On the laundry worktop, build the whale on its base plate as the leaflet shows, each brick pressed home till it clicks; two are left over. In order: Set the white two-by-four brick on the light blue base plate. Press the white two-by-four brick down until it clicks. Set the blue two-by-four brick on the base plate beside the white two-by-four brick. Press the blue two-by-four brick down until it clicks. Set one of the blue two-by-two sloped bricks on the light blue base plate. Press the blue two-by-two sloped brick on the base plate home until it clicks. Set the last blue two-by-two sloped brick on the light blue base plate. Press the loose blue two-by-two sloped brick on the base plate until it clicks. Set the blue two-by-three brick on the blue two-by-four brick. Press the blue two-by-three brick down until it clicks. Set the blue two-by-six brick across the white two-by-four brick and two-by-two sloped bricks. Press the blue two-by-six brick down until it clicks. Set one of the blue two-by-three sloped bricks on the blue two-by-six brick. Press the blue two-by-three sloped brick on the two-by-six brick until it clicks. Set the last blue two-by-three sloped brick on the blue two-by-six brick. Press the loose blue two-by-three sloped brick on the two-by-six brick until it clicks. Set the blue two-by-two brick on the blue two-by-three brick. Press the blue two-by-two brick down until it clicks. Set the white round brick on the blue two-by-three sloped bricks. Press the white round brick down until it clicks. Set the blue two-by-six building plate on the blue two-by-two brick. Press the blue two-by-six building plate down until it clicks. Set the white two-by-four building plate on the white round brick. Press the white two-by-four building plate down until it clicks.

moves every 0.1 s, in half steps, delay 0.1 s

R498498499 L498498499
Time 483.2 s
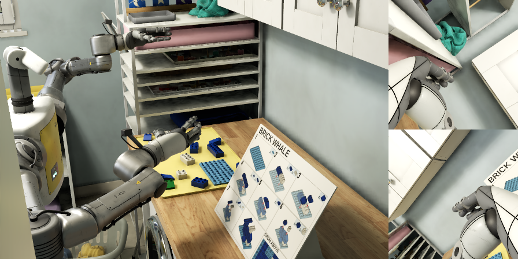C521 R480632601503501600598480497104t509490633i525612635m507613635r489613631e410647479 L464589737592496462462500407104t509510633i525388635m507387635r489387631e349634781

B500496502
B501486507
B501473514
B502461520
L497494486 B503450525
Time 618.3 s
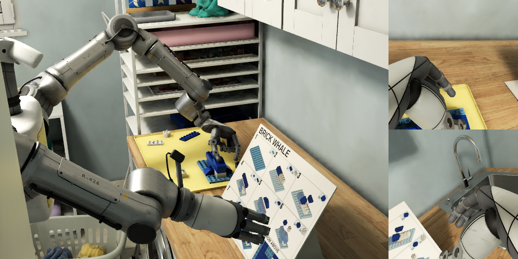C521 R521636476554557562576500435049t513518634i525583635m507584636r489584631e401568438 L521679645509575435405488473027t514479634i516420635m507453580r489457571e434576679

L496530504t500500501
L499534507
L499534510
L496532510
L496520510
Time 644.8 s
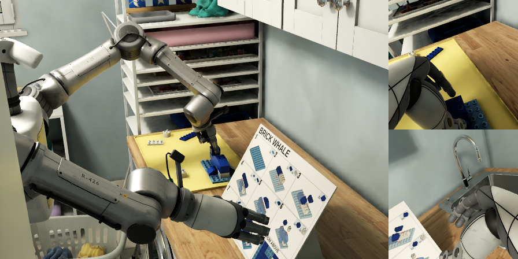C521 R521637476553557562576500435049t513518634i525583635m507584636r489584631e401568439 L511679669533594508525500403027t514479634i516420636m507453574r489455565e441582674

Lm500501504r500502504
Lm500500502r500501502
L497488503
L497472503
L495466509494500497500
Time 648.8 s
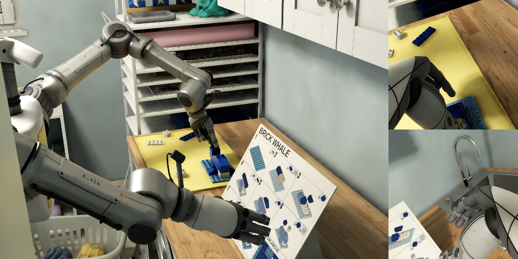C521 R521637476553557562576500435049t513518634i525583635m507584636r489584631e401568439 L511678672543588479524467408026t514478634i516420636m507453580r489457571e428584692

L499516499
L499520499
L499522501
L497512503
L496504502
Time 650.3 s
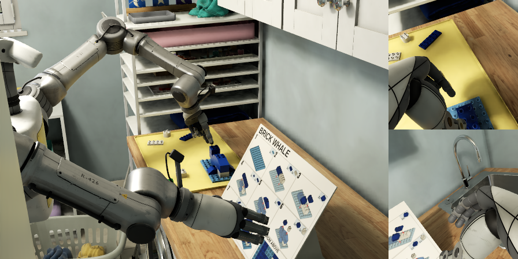C521 R521636476553557562576500435049t513518634i525583635m507584636r489584631e402568438 L506673673543588479523467409026t514479634i516420636m507453580r489457571e423580694

hold
L508498515
L514500526501498499500
L512516522501498496500
L506532511
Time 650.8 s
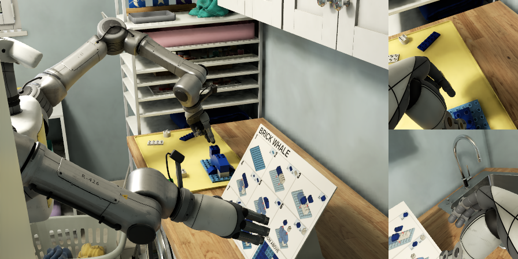C521 R521637476553557562576500435049t513518634i525583635m507584636r489584631e402568438 L508673676543588480524467409026t514479634i516420636m507453580r489457571e424581694

L500532503
L499522499
L497520497
L499524499
L499530501
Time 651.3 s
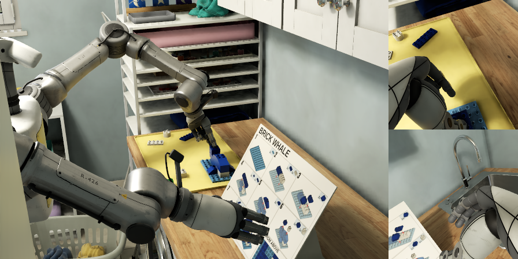C521 R520636476553557562576500435049t513518634i525583635m507584636r489584631e402568438 L509679676545587480523467409028t513480634i516420636m507453580r489457571e425584695

L499536501t500497500
Lt501495500
L497530500t501494501
L497518500t501493501e517498481
L499506499t501492501e515492481
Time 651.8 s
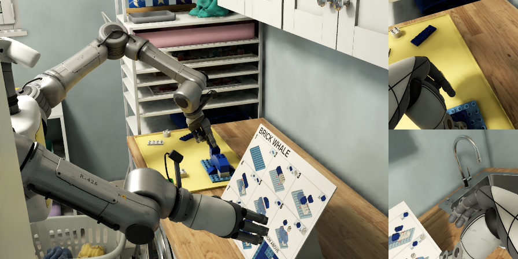C521 R520636475553557562576500435049t513518634i525583635m507584636r489584631e402568438 L509680677546586478523464410031t513483634i516420636m507453580r489457571e425586696

L497492497t501491500
L494480500t501491500
L479472508t501493499
L465466512t500499500
L471478509t499504500
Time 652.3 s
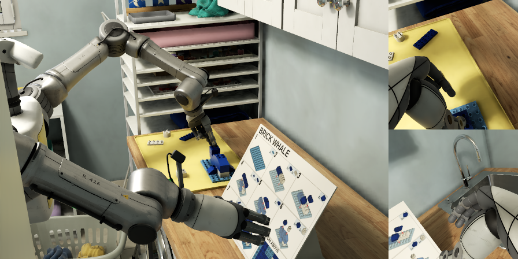C521 R521637476553557562576500435049t513518634i525583635m507584636r489584631e401568439 L507675677544587480524467409021t515473634i516420636m507453580r489457571e421581696

Lt499505500
L499500501
hold
hold
hold
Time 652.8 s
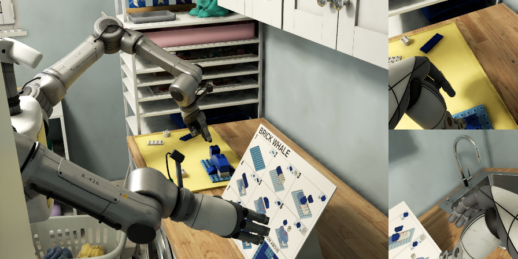C521 R521637476553557562576500435049t513518634i525583635m507584636r489584631e401568439 L505674678544587480524467408026t514478634i516420636m507453580r489457571e421580696

hold
L496496502
hold
hold
hold
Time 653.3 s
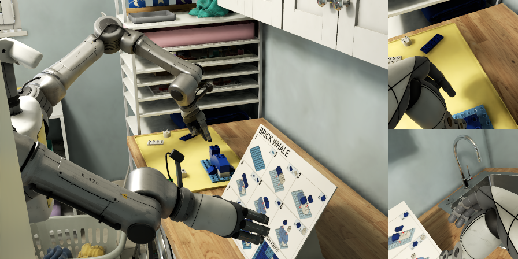C521 R521636476553557562576500435049t513518634i525583635m507584636r489584631e401568439 L505673678544587480524467408026t514478634i516420636m507453580r489457571e420580696

L507494493
L515492484501500499500
L520504478
L522520479500498497500
L515528487500498497500
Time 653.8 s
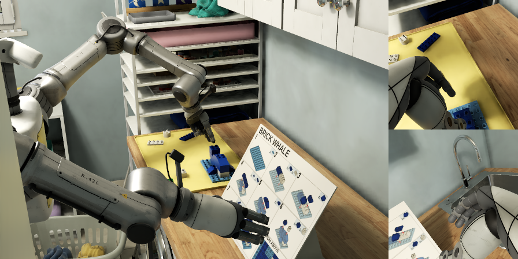C521 R521636476553557562576500435049t513518634i525583635m507584636r489584631e401568439 L508674674545587481524468408026t514478634i516420636m507453580r489457571e423580694

L504528496
L497524497
L496518499
L497516497
L497518500
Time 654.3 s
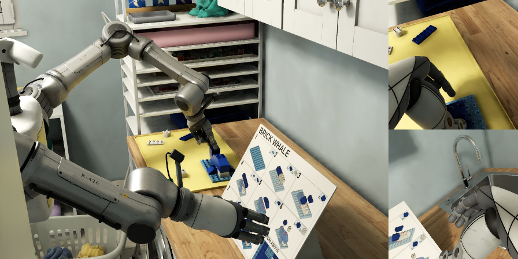C521 R521636476553557562576500435049t513518634i525583635m507584636r489584631e401568439 L510680672546587481524468408027t514479634i516420636m507453580r489457571e428584692

L499520501
L499516501
L496508502
L496500502
L497490500
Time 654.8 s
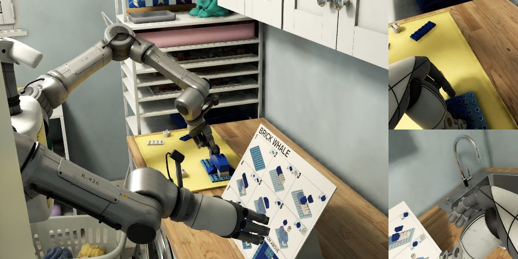C521 R521636476553557562576500435049t513518634i525583635m507584636r489584631e401568439 L510684672546587481524467409027t514479634i516420636m507453580r489457571e429586692

L499476501t500499500
L499466501e493480496
L493464502
L478464507
L467468513
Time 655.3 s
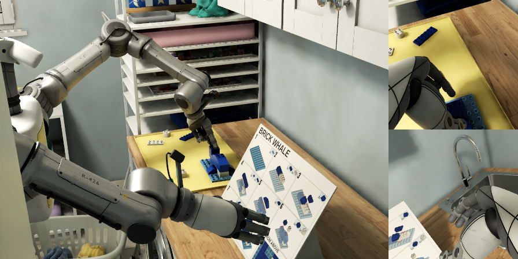C521 R521637476553557562576500435049t513518634i525583635m507584636r489584631e401568438 L508676673546587481524468408026t514478634i516420636m507453580r489457571e426581692

L474480511
hold
hold
hold
L497498500
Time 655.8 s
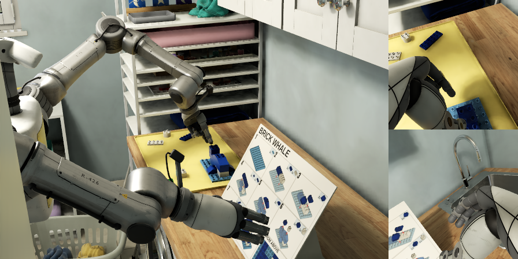C521 R521637476553557562576500435049t513518634i525583635m507584636r489584631e402568438 L506674674546587481524468408026t514478634i516420636m507453580r489457571e423580694

hold
L502496510
L512498522500500497500
L517508523
L509524517500498497500
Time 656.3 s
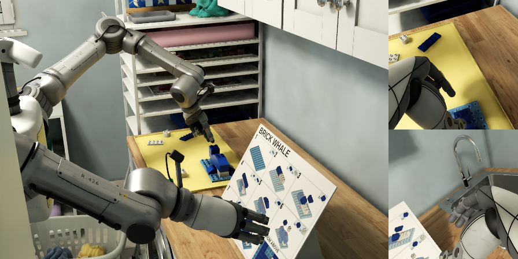C521 R521636476553557562576500435049t513518634i525583635m507584636r489584631e401568439 L507673676547586481524467408026t514478634i516420636m507453580r489457571e423580694

L502530507
L497524500501500499500
L497518497
L497520497
L499526499
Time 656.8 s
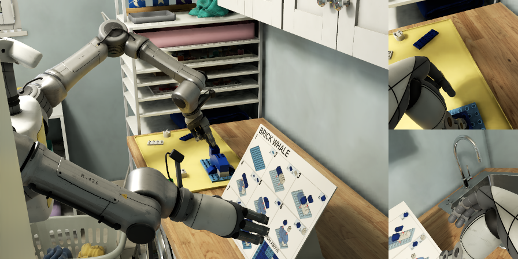C521 R520636476553557562576500435049t513518634i525583635m507584636r489584631e402568438 L509678677549585481524467409025t514478634i516420636m507453580r489457571e424583695

L499534499
L499536499t500501501
hold
L497528497
L498514496
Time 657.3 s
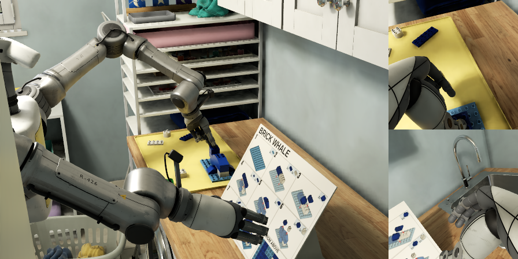C521 R520636476553557562576500435049t513518634i525583635m507584636r489584631e402568439 L509679678550584480523464410027t514480634i516420636m507453580r489457571e424584696

L498500496
L498488496
L489476501e497480492
L471464506
L465470509
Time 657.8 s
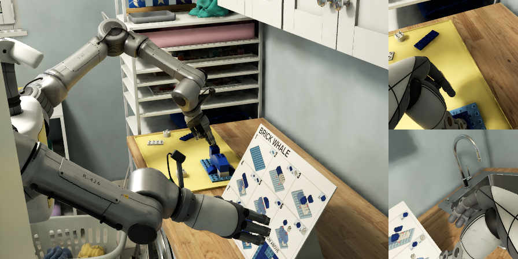C521 R521637475553557562576500435049t513518634i525583635m507584636r489584631e401568438 L507675678548586482524467409027t514479634i516420636m507453580r489457571e421581696

L479484508
L494498503500500500500
hold
hold
hold
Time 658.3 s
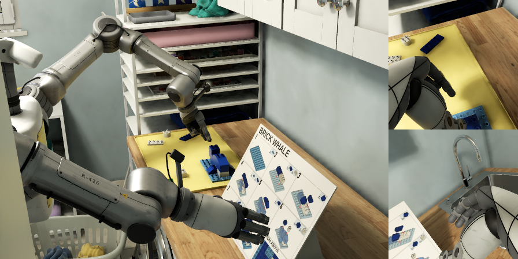C521 R521637476553557562576500435049t513518634i525583635m507584636r489584631e401568439 L504673678548586482524467408027t514479634i516420636m507453580r489457571e419579696

L510496498
L524500497500498497500
L522518496501498496500
L510534498
L501532499
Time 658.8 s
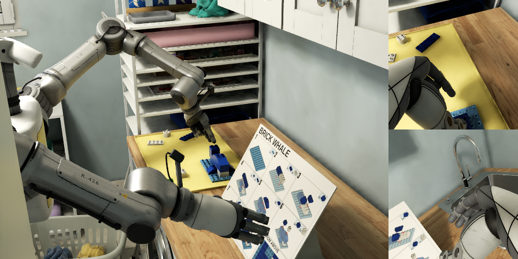C521 R521637476553557562576500435049t513518634i525583635m507584636r489584631e401568439 L509677678549585483524468408027t514479634i516420636m507453580r489457571e424582695

L499522499
L496516499
L496522499
L497530500t500498500
L497534500t500498500
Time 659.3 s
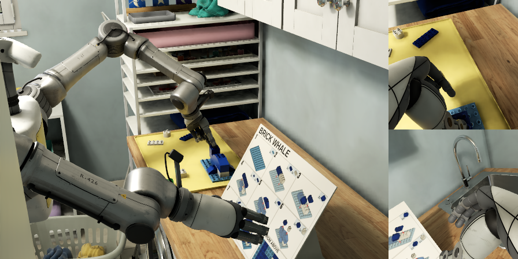C521 R520636476553557562576500435049t513518634i525583635m507584636r489584631e402568439 L509679677551584482524466409028t514480634i516420636m507453580r489457571e424583695

L499536499
L497532497t500496500
L497520497
L497506497t501495500
L497492497t501495500e510486482
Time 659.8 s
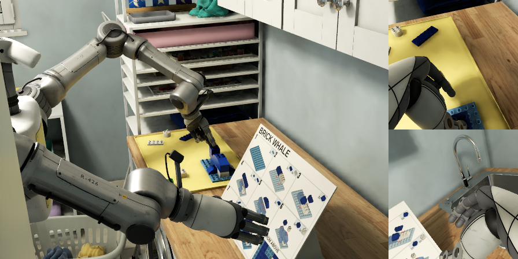C521 R521637476553557562576500435049t513518634i525583635m507584636r489584631e402568438 L509679677551584480524465410028t513481634i516420636m507453580r489457571e424584696

L496480499t501495500
L479468505t501496500
L464466510t500501500
L471476509
L488492505
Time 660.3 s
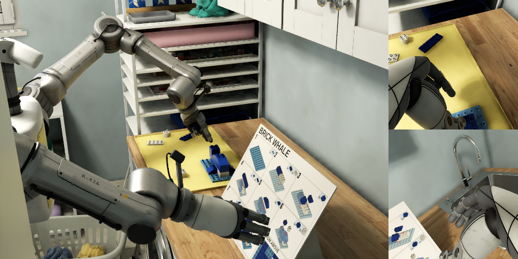C521 R521636476553557562576500435049t513518634i525583635m507584636r489584631e401568439 L504673678550585483524467409024t514477634i516420636m507453580r489457571e420580696

hold
Lt500501500
hold
hold
L513498498500500497500
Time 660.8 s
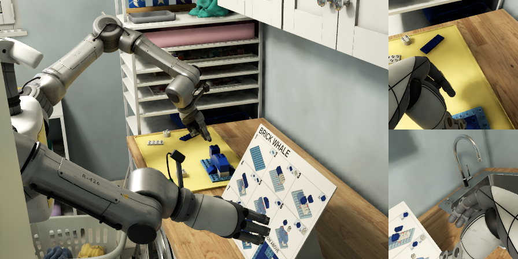C521 R521637476553557562576500435049t513518634i525583635m507584636r489584631e401568439 L504673678550585483524468408026t514478634i516420636m507453580r489457571e419579696

L527502494
L522518496500498497500
L510534498
L501532499
L497522497501500499500
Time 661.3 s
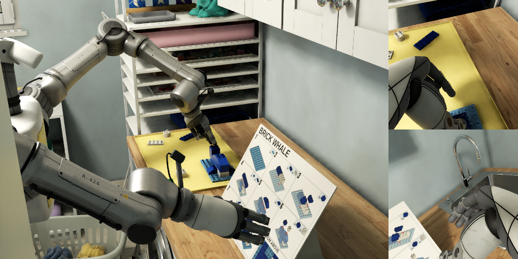C521 R521637476553557562576500435049t513518634i525583635m507584636r489584631e401568439 L509678677551584483524467409026t514479634i516420636m507453580r489457571e424582695

L496516499
L497522500
L497530500
L497536500
hold
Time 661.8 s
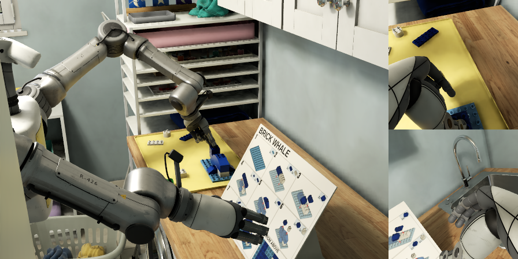C521 R520636475553557562576500435049t513518634i525583635m507584636r489584631e402568439 L509679677554582482523465409028t514480633i516420636m507453580r489457571e424584695

L499532499t500498502
L499520499t500497502
L498506496
L500494497t500496501
L496482499e504484487
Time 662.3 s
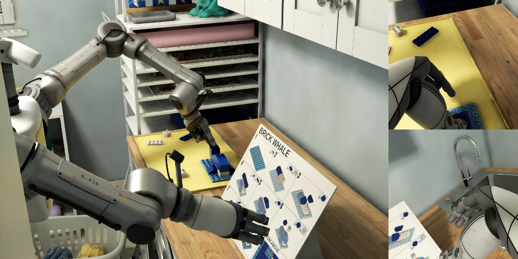C521 R521637476553557562576500435049t513518634i525583635m507584636r489584631e402569439 L509678677552583482524465409026t514479635i516420636m507453580r489457571e424584695

L480472504t500498500e489478498
L465466509t500500499e472476510
L471476509t500502499e481488509
L486492506e494496503
hold
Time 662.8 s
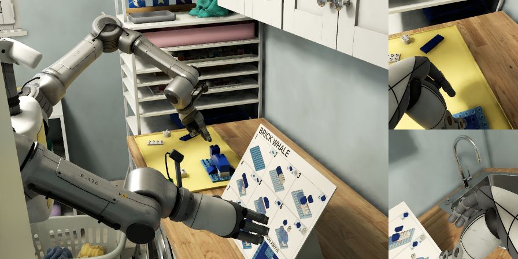C521 R520636476553557562576500435049t513518634i525583635m507584636r489584631e401568439 L504673678552584484524467408026t514478634i516420636m507453580r489457571e419579696

L501500501
hold
hold
L511498497500500497500
L525502493
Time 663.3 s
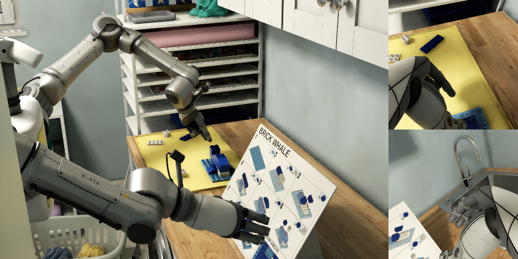C521 R521636476553557562576500435049t513518634i525583635m507584636r489584631e401568438 L505673678552584484524467408026t514479634i516420636m507453580r489457571e420579696

L522518493500500497500
L510532498
L500530500
L497520500
L496518499
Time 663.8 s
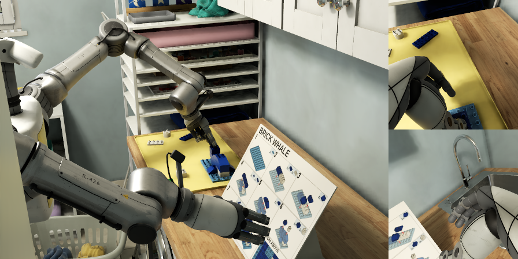C521 R521637476553557562576500435049t513518634i525583635m507584636r489584631e401568439 L509678677553583484523467408027t514479634i516420636m507453580r489457571e424582694

L499522499
L499528499t500499500
L497534500
L499534501
L499532499504500504500
